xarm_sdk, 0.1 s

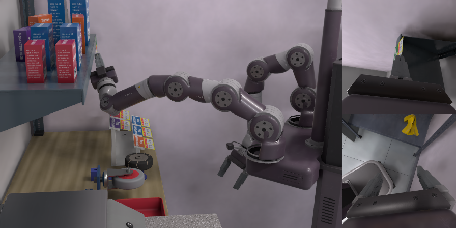R 309 -67 653, 31 41 -86, 91 -39 14, 94. L 741 233 1167, 65 -45 61, 71 65 -28, 0. Base. Camera -482 1559 1542, 53 -79 -32, -83 -56 1
right.set_servo_cartesian([309.2, -66.6, 653.5, 170.6, -29.3, 71.6])
right.set_gripper_position(850)
left.set_servo_cartesian([740.6, 232.8, 1167.1, -24.4, 47.7, -66.0])
left.set_gripper_position(0)
base.move(0.0, 0.0, 0.0)

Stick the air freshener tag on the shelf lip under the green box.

right.set_servo_cartesian([309.2, -66.7, 653.5, 170.6, -29.3, 71.5])
left.set_servo_cartesian([744.2, 236.3, 1167.0, -24.3, 47.6, -66.0])
left.set_gripper_position(1)
base.move(0.1, 0.2, 0.0)
